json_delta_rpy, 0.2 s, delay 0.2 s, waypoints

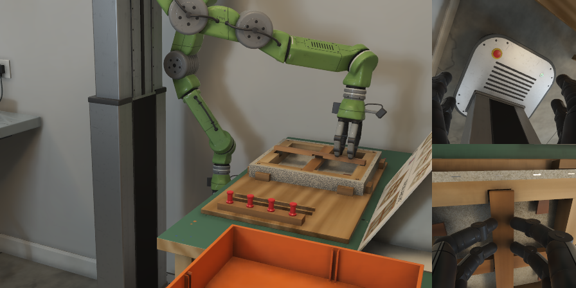R 566 38 893, -4 -16 -99, 0 -99 16, 14, tips 18 -15 145, 18 15 146, -18 15 146, -18 -17 146. L 138 155 570, 6 -17 -98, 43 -89 18, 126, tips 18 74 147, 18 -74 147, -18 -74 147, -18 74 147. Base. Camera 815 -1371 1308, -40 87 -28, 91 42 2

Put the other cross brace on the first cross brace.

{"right": {"position": {"x": 2.9, "y": -0.5, "z": -2.6}, "rotation": {"roll": 0.3, "pitch": -1.5, "yaw": 0.0}, "grip": 0.00, "thumb": {"thumb_x": 0.0, "thumb_y": 18.9, "thumb_z": -9.9}, "index": {"index_x": 0.0, "index_y": -29.1, "index_z": -16.0}, "middle": {"middle_x": 0.0, "middle_y": -29.0, "middle_z": -16.0}, "ring": {"ring_x": 0.0, "ring_y": 32.0, "ring_z": -17.0}}, "left": {"position": {"x": 0.2, "y": -0.9, "z": 0.4}, "rotation": {"roll": 0.1, "pitch": -0.1, "yaw": 0.0}, "ring": {"ring_x": 0.0, "ring_y": 0.1, "ring_z": 0.0}}}
